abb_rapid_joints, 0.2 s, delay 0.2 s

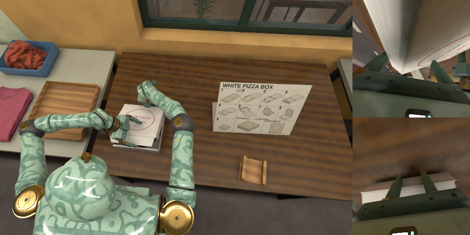R joints 108 4 -115 57 -95 75 31, 649 -30 43, 14 10 -99, -4 -99 -10, 49. L joints 95 35 -83 120 108 -68 9, 432 -12 139, 2 -62 -79, 100 -3 5, 110. Torso joints 229. Base. Camera 130 -255 997, 43 6 -90, 8 -100 -3
T_ROB_R: MoveAbsJ [108.1,4.5,-114.8,56.6,-95.2,74.6,30.9], vmax, fine, tool0;
T_ROB_R: g_MoveTo 49.2;
T_ROB_L: MoveAbsJ [95.4,35.3,-82.7,120.0,107.6,-67.7,9.0], vmax, fine, tool0;
T_ROB_L: g_MoveTo 110.0;
Set_torso [229.0];
Set_base [0.0,0.0,0.0];

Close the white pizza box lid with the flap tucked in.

T_ROB_R: MoveAbsJ [107.9,4.1,-114.8,55.8,-94.9,74.9,30.4], vmax, fine, tool0;
T_ROB_L: MoveAbsJ [92.1,35.2,-83.1,118.6,99.2,-65.5,5.8], vmax, fine, tool0;
T_ROB_L: g_MoveTo 109.9;
